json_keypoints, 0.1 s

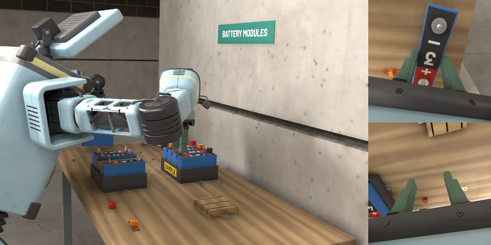R 369 -387 197, -1 0 -100, -30 -95 1, 48. L 550 405 125, -1 0 -100, 50 86 -1, 40. Base. Camera -476 -1334 495, 66 73 -17, 74 -67 3
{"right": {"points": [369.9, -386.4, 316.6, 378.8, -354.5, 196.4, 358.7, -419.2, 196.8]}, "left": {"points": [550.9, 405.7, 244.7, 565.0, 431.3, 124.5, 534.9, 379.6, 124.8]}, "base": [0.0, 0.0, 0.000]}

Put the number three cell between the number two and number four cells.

{"right": {"points": [368.5, -387.9, 316.3, 377.5, -355.8, 196.2, 357.3, -420.5, 196.5]}, "left": {"points": [527.5, 353.2, 296.7, 531.5, 361.7, 176.6, 521.7, 344.2, 176.7]}, "base": [-0.1, -0.1, 0.000]}
